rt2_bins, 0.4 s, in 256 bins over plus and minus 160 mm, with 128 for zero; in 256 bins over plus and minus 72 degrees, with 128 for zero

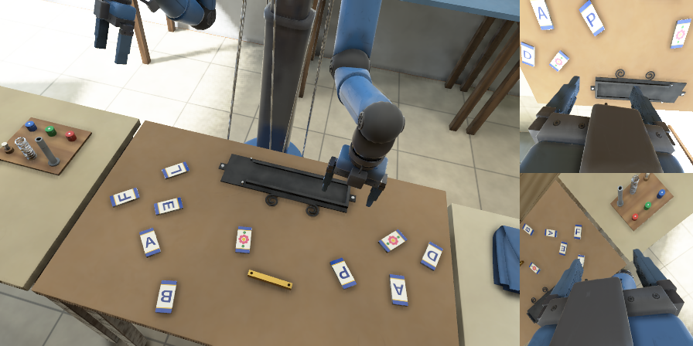R 437 -310 313, 46 -13 -88, -41 -91 -8, 94. L 529 360 198, 0 0 -100, 0 -100 0, 94. Base. Camera 1028 296 843, -58 -18 -80, -36 93 6

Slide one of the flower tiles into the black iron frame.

0 128 128 128 128 128 128 0 128 128 128 128 128 128 0 159 113 106
